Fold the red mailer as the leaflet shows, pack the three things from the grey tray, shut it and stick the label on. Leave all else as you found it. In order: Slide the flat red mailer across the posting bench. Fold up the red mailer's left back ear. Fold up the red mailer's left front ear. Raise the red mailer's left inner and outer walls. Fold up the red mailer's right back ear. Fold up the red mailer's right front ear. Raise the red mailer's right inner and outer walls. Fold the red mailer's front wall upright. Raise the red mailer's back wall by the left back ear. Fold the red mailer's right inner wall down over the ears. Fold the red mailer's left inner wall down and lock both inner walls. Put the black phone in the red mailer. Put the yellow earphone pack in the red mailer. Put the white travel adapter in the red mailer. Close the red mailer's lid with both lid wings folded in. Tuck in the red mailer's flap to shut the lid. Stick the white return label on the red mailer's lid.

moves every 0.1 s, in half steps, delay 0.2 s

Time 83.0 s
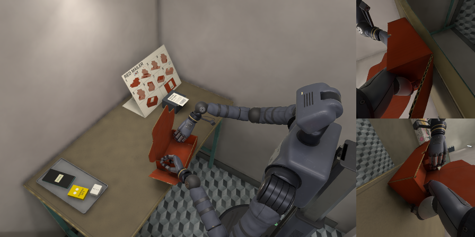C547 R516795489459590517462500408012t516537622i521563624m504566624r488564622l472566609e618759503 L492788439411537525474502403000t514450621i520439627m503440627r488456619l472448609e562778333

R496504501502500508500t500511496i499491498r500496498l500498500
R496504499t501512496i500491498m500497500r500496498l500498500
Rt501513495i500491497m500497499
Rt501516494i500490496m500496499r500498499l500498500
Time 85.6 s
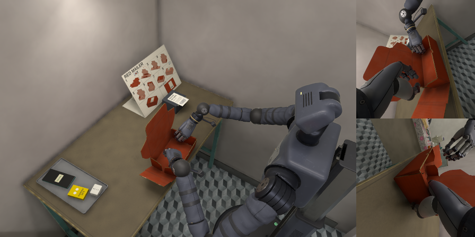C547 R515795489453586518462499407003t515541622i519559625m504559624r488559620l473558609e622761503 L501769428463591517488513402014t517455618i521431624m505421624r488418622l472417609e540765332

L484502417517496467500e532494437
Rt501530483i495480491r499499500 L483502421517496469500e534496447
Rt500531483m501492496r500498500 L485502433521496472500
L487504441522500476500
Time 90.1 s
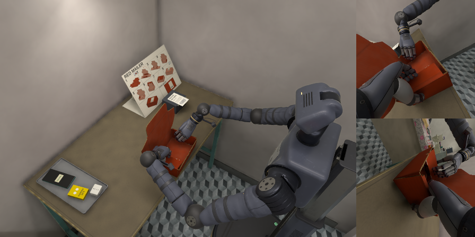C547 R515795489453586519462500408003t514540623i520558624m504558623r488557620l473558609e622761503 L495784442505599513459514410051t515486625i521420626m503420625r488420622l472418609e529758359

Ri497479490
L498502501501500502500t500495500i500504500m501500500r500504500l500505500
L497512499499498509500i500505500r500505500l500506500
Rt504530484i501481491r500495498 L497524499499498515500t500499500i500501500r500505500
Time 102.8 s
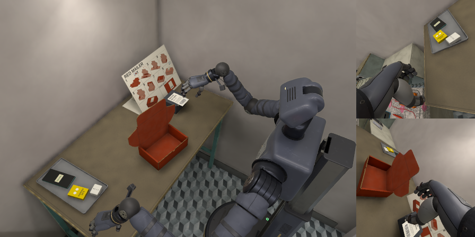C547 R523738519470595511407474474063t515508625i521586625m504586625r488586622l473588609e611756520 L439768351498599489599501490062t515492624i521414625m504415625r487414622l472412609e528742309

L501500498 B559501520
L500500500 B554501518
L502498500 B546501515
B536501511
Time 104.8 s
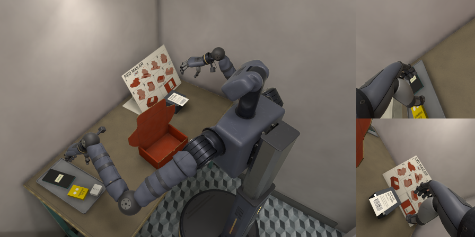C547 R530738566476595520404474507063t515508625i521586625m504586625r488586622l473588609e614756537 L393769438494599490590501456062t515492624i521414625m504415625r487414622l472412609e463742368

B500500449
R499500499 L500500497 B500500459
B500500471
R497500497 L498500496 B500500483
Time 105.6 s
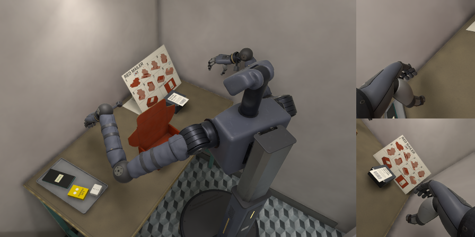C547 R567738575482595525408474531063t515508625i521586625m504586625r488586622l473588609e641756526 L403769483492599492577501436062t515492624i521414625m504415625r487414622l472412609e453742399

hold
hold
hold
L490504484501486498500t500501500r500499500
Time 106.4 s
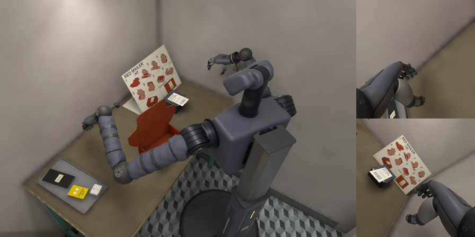C547 R566738575482595525408474530063t515508625i521586625m504586625r488586622l473588609e640756526 L400770479494600493583501445067t515494624i521412625m504412625r487411622l472410609e454742397

L479508463503466497500i500496499
L477510465503466500500
L477510465503466500500
L479510463504468498500
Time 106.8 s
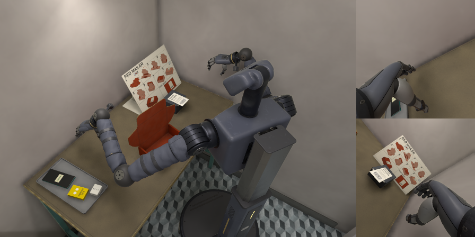C547 R566738575482595525408474530063t515508625i521586625m504586625r488586622l473588609e640756526 L395772471497600495595501468096t515512623i521396625m504394625r487394622l472396602e455744395

L477508462503468500500
L477510462503466500500
L479508463504466501500
L479510463504466501500
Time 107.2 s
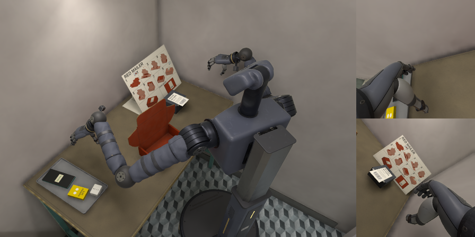C547 R566738575482595525408474531063t515508625i521586625m504586625r488586622l473588609e640756526 L390774463499600497600501494096t515512623i521395624m504394625r487394622l472396602e456745395

L479510463504466501500
L479508463504466501500
L479508463503468503500
L479510463502468501500
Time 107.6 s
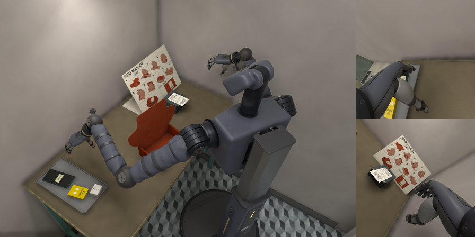C547 R566738575482595525408474531063t515508625i521586625m504586625r488586622l473588609e640756526 L385776455499600501598501520096t515512623i521394624m504394625r487394622l472396602e457747395

L479510463503466503500
L479508463503466503500
L479508463503466503500e496496507
L479510463503466503500
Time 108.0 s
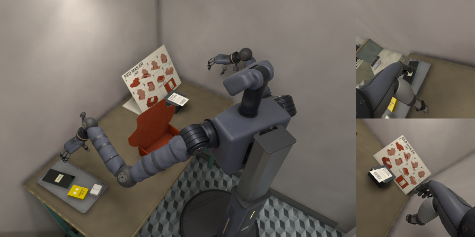C547 R566738575482595525408474531063t515508625i521586625m504586625r488586622l473588609e640756526 L380778447497600503589502545096t515512623i521394624m504394625r487394622l472396602e457748397

L479510463503466503500
L480510465503468503500
L480508465502468504500
L479508463502466504500
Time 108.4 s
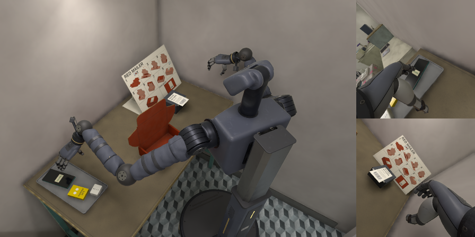C547 R566738575482595525408474530063t515508625i521586625m504586625r488586622l473588609e640756526 L375780439494600505575501567096t515512623i521394624m504394625r487394622l472396602e456748400

L479510463503466503500
L479510463502466504500
L480510465502466504500
L480508465502466504500
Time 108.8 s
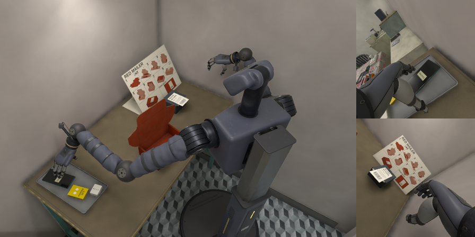C547 R566738575482595525408474530063t515508625i521586625m504586625r488586622l473588609e640756526 L370782431491599505555501583096t515512623i521394624m504394625r487394622l472396602e455747404

L480508468502470504500
L488506480500482503500
hold
hold
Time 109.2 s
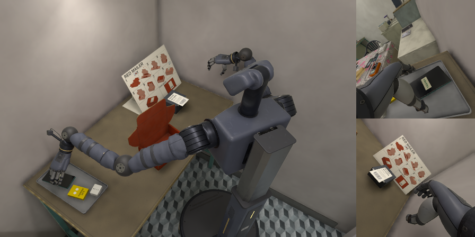C547 R566738575482595525408474531063t515508625i521586625m504586625r488586622l473588609e640756526 L366784423487599504532501595096t515512623i521394624m504394625r487394622l472396602e453744409

hold
hold
L497528500497500500500t500491501i500504501m500504500r500504500l500503502
L493554499m500505500
L494552500t500492501i500507501m500505500r500504500l500503502
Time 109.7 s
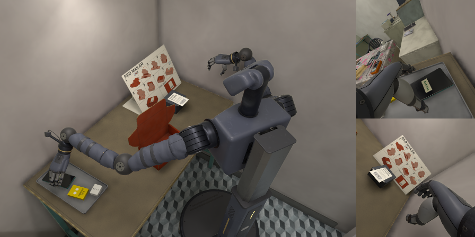C547 R566738575482595525408474531063t515508625i521586625m504586625r488586622l473588609e640756526 L365785422486599503530501595096t515512623i521394624m504394625r487394622l472396602e453744410

L498532499t500494500i500506500m500505500r500504500l500504502
L501518498t500494500m500505500
L500510500t500495500i500504500m500505500r500504500l500503501
L500506500t500494500i500505500m500505500r500504500
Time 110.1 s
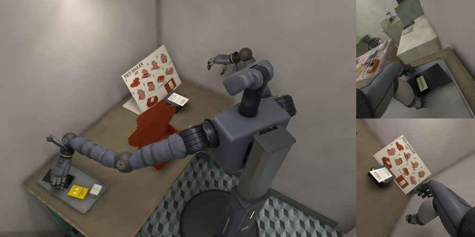C547 R566738575482595525408474531063t515508625i521586625m504586625r488586622l473588609e640756526 L364795422486599502530503595085t515502624i521403626m504400625r487399622l472400605e453745413

Lt500493500i500505500m500505500r500504500
Li500504500m500505500r500504500l500506503
Lt500494500i500505500m500505500r500504500l501514504
L500506500t500499500i500501500m500505500r500504500
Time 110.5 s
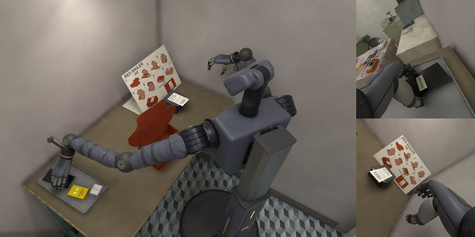C547 R567738575482595525408474531063t515508625i521586625m504586625r488586622l473588609e640756526 L364796422486599502530503595074t515496624i521409625m504405625r487404622l472403606e453745414

Lm500505500r500504500
Li500499500m500505500r500504500l500504500
Lm500505500r500504500
Lt500490500i500505500m500502500r500505500l499496500
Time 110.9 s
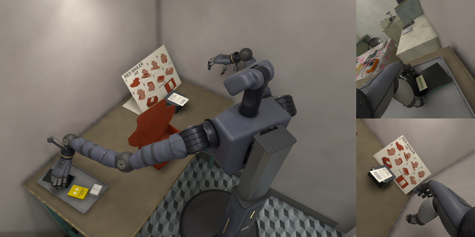C547 R567738575482595525408474530063t515508625i521586625m504586625r488586622l473588609e640756526 L364796422486599502530503595070t515495624i521410625m504409625r487409622l473417610e453745414

Lt501480499i500510500m500504500r500501500
Lt501472497i500513500m500506500r500502500
hold
Lt501473497i500514500m500509500l500501500
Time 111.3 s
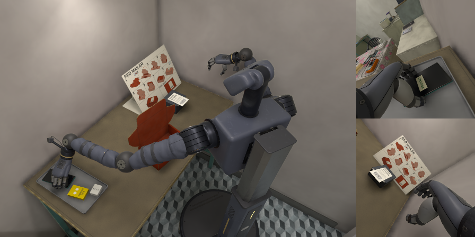C547 R567738575482595525408474530063t515508625i521586625m504586625r488586622l473588609e640756526 L364796422486599502530503595068t515494624i521411625m504410625r487411622l472414610e453745414

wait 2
R496500499 L500498500
R491498498 L500486500
L498454499
L503430500500502500500t501475496i499512499m500512498r501504500l500503500
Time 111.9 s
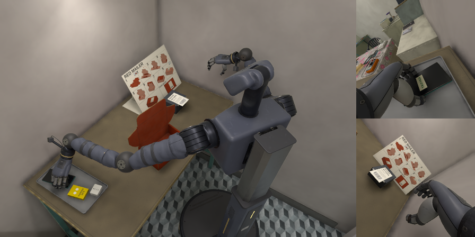C547 R566738575482595525408474531063t515508625i521586625m504586625r488586622l473588609e640756526 L364796422486599502530503595066t515492624i521411625m504411625r487410622l472415610e454745414

L508434506500510500500t500478496i500508499m501518498r501504500l500506500
L514454514500520500500
L517472523500528500500e509508458
L519482527500532500500e511510457
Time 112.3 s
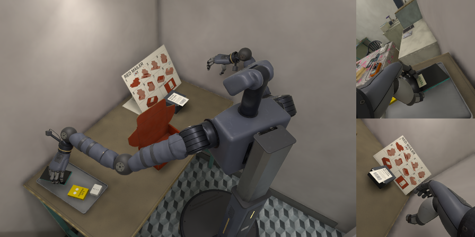C547 R565737574482595525408474530063t515508625i521586625m504586625r488586622l473588609e639756526 L365783423486599502535503594050t517483624i521429625m503408626r487409622l472419610e453744410

L524484531502534501500e512512461
L527484536502534501500e513512466
L532482548500534500500e511508478
L538480564500534500500
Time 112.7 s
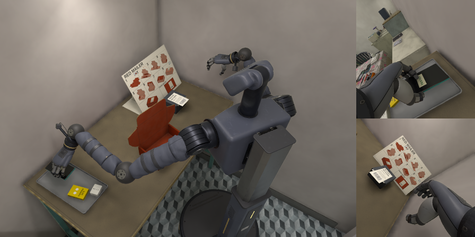C547 R565737574482595525408474530063t515508625i521586625m504586625r488586622l473588609e639756526 L370779429487599506557503582049t517483624i521431624m503408626r487409622l472421610e455746401

L543478576500534500500
L549480581500534500500t498479496m501520497l500501500
L553480577501534498500
L555482568501534498500
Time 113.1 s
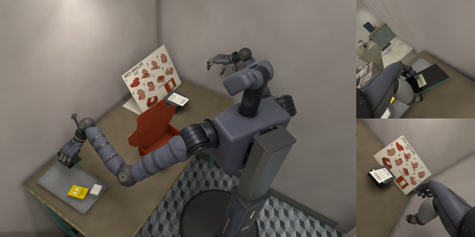C547 R565737574482595525408474531063t515508625i521586625m504586625r488586622l473588609e640756526 L379775444488599509576503564049t517483624i521431624m503408626r487409622l472421610e457748398

L557484559503534500500e504506493
L558486552501534498500e505504488
L558488546500534500500e505504491
L558490546500534500500e506504492
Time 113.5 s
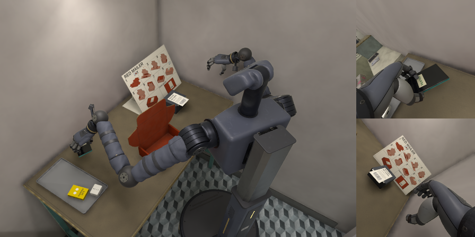C547 R565738575482595525408474531063t515508625i521586625m504586625r488586622l473588609e640756526 L392771459492599512591503542049t516483624i521431624m503408626r487409622l472421610e458750398

L559490542500534500500e505504491
L554490535500530500500
L533494520501518498500
L510496506501506498500
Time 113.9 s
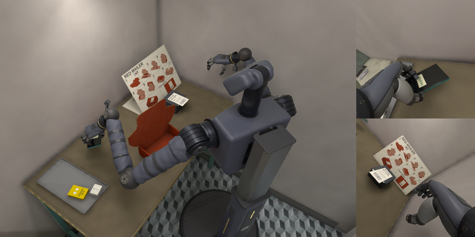C547 R565738575482595525408474531063t515508625i521586625m504586625r488586622l473588609e640756526 L405769469495599513598503518049t516483624i521431624m503408626r487409622l472421610e460751396

L500498500
hold
hold
Lt498479496m502519497
hold
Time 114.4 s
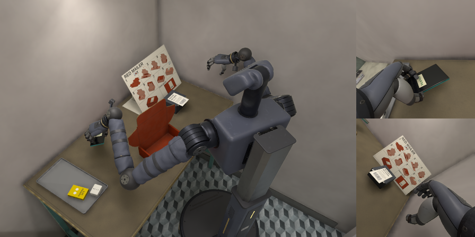C547 R565737575482595525408474531063t515508625i521586625m504586625r488586622l473588609e639756526 L407769471496599514599502512049t516483624i521431624m503408626r487409622l472421610e460752396

hold
hold
B496500503
B486500514
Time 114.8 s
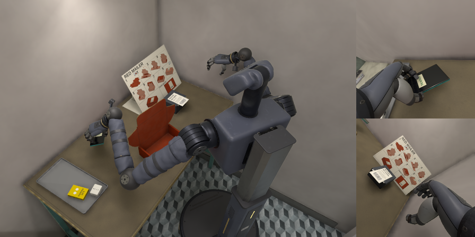C547 R565737575482595525408474531063t515508625i521586625m504586625r488586622l473588609e639756526 L407769471496599514599502512049t515483624i521431624m504408626r488409622l472421610e460752396

L501496496 B471499529
R501494490 L502494489 B458498542
B449498549
R501494490 L504494490 B444497552
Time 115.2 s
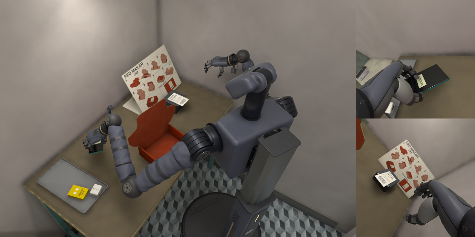C547 R560739567480595523407475525063t515508625i521586625m504586625r488586622l473588609e638756523 L408769453495599513598502519049t515483624i521431624m504408626r488409622l472421610e464752385

B445497552
B451498546
B461499536
R500502507 B473499525
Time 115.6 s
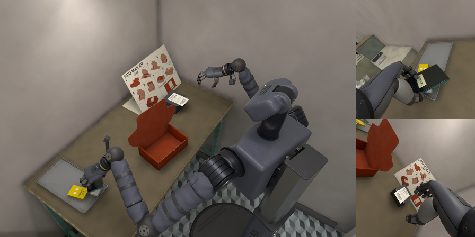C547 R549737538477595521404474509063t515508625i521586625m504586625r488586622l473588609e633756510 L418768402493599513594502534049t515483624i521431624m504408626r488409622l472421610e484752345

B488500512
R500504507 L497502509t500479496r499505500
R498506508
hold
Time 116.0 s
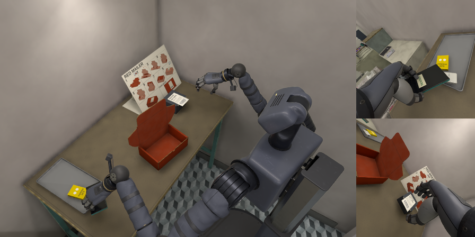C547 R547737527475595520403474503063t515508625i521586625m504586625r488586622l473588609e631756502 L425768383492599513592502540049t515483624i521431624m504408626r488409622l472421610e496752327

hold
hold
hold
hold
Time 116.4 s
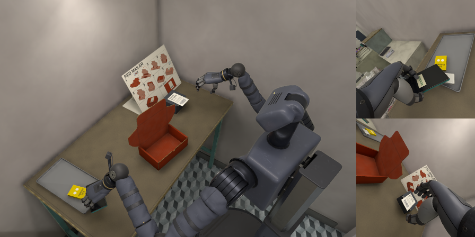C547 R547737528475595519403474504063t515508625i521586625m504586625r488586622l473588609e632756503 L424769384492599512592502540049t515483624i521431624m504408626r487409622l472421610e496752328

hold
hold
L525492527499514503500
L550488558499526503500
